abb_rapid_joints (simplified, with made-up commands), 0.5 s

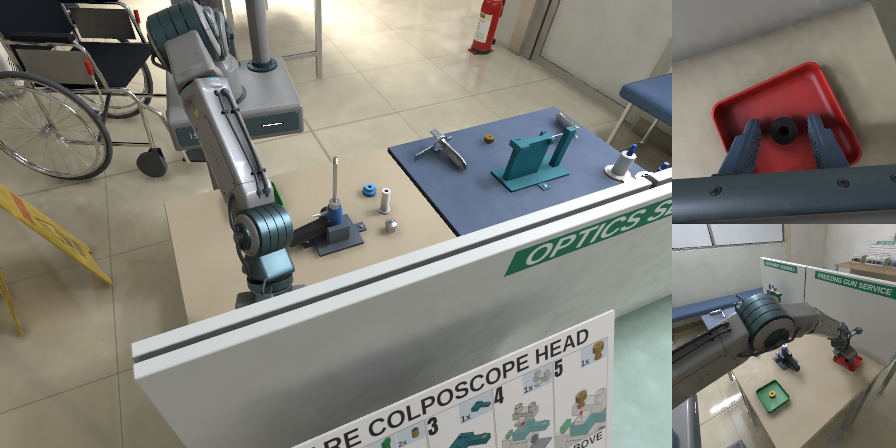R joints 6 63 19 63 -41 29 -144, 833 26 20, 51 -5 -86, -11 -99 0, 44. Torso joints 486. Base. Camera 1160 16 676, -66 20 -72, 28 96 1
MoveAbsJ [5.9,63.2,18.5,63.1,-40.6,29.2,-143.9], v10, fine, tool0;
g_MoveTo 44.2;
Set_torso [485.7];
Set_base [0.0,0.0,0.0];

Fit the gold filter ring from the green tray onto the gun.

MoveAbsJ [-2.5,48.9,6.0,81.8,-40.0,26.2,-123.1], v200, fine, tool0;
